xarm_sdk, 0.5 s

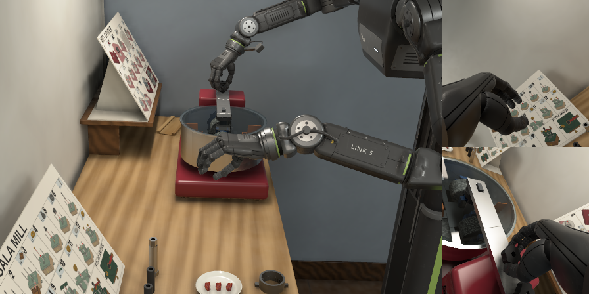R 452 -406 251, -2 -2 -100, 82 57 -2, 23, tips 12 23 104, 21 59 105, 5 58 104, -8 34 52, -18 34 47. L 500 310 304, 58 0 -82, -82 0 -58, 22, tips 12 -22 104, 18 -57 106, 3 -57 106, -11 -58 102, -23 -59 92. Base. Camera 528 1306 795, -4 -91 -40, -100 3 5
right.set_servo_cartesian([451.8, -406.1, 250.7, -178.6, 0.4, 124.7])
right.set_gripper_position(245)
right.move_thumb(11.5, 22.9, 103.8)
right.move_index(21.3, 59.4, 104.8)
right.move_middle(5.2, 58.0, 104.0)
right.move_ring(-8.3, 33.7, 51.6)
right.move_little(-17.6, 33.5, 46.5)
left.set_servo_cartesian([500.1, 310.3, 303.7, -144.9, 0.1, -90.0])
left.set_gripper_position(237)
left.move_thumb(12.5, -21.8, 104.2)
left.move_index(18.2, -56.6, 105.6)
left.move_middle(2.8, -57.2, 105.6)
left.move_ring(-10.7, -57.6, 102.5)
left.move_little(-22.9, -59.1, 91.9)
base.move(0.0, 0.0, 0.0)

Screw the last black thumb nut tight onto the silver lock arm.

right.set_servo_cartesian([452.8, -404.0, 250.7, -179.7, -0.1, 64.8])
right.set_gripper_position(86)
right.move_thumb(16.5, 53.7, 89.8)
right.move_index(18.1, 41.3, 98.9)
right.move_middle(4.5, 42.3, 98.0)
right.move_ring(-8.3, 33.6, 49.0)
right.move_little(-17.8, 33.3, 43.9)
left.set_servo_cartesian([501.1, 309.7, 303.4, -144.9, 0.2, -90.0])
left.move_index(18.1, -56.3, 105.5)
left.move_middle(2.9, -56.9, 105.5)
left.move_little(-23.5, -59.2, 91.9)
base.move(0.1, 0.0, 0.0)
